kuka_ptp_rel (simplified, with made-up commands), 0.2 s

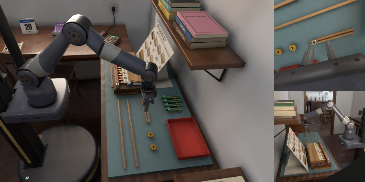R joints 15 52 62 0 66 -15, 604 -143 108, -1 0 -100, 0 100 0, 34. Torso joints 475. Base. Camera 444 -788 830, 12 72 -68, 99 -13 4

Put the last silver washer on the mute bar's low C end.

PTP_REL {A1 1.57, A2 4.30, A3 -4.13, A4 -0.01, A5 -0.18, A6 -1.56}
GRIP(38.6)
